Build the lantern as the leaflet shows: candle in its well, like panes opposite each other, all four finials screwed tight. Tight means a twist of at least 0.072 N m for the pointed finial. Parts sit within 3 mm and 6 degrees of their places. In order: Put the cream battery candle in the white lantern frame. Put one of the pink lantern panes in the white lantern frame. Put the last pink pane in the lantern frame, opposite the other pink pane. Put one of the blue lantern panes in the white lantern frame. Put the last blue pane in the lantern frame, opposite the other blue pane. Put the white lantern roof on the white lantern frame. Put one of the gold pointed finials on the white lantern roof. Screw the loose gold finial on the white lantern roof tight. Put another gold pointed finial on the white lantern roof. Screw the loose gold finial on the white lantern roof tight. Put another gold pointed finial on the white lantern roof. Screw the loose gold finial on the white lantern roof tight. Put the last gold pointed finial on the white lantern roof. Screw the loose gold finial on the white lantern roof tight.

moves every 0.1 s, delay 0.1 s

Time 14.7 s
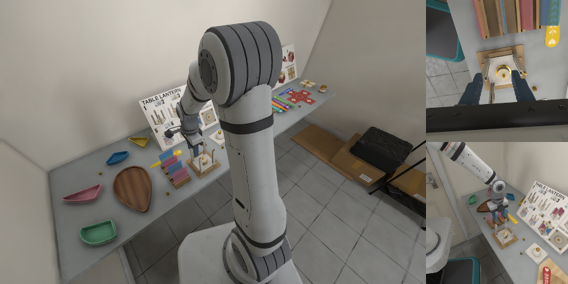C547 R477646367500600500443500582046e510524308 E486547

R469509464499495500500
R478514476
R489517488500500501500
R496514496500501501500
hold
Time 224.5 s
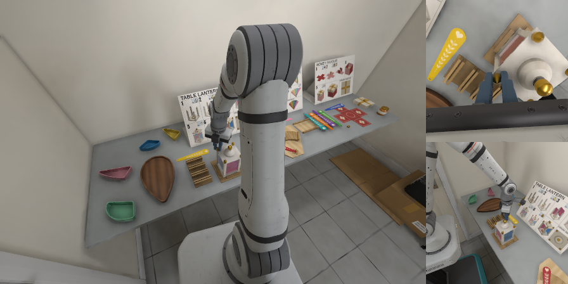C547 R507652379500600500589500455012e520526316 E486547

R500499500500556500500
R500499500500556500500
R500499500500557500500
R500499500500557500500
R500499500500556500500
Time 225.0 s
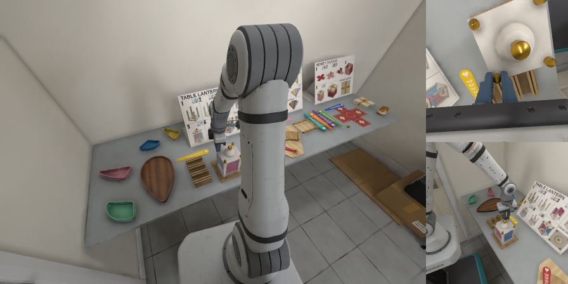C547 R507652379500600500504500400012e520526317 E486547

R500499501499556500500
R500499501499556500500
R500499500500557500500
R500499500500557500500
R500499501500556500500
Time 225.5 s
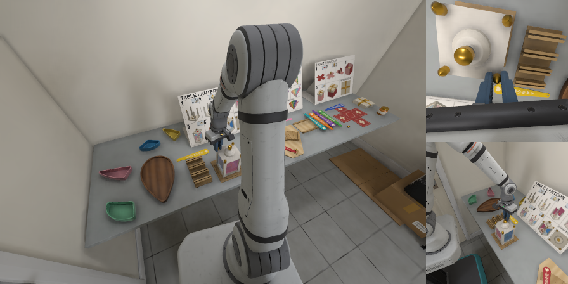C547 R507652379500600500414500448012e520526317 E486547

R500499501500556500500
R500499501500557500500
R501499501500557500500
R501499501500556499500
R501500501500556499500
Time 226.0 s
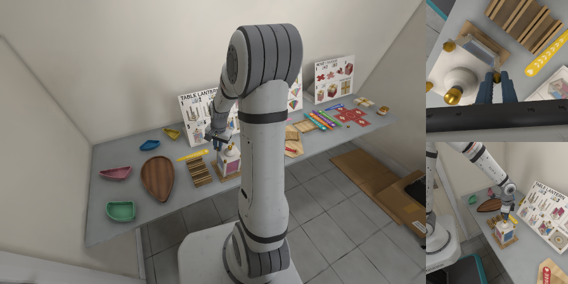C547 R507652379500600500414500551012e521526317 E486547

R500500501500556500500
R500500500500557500500
R501500500500557500500
R501499500500551500500
R501499500500541500500
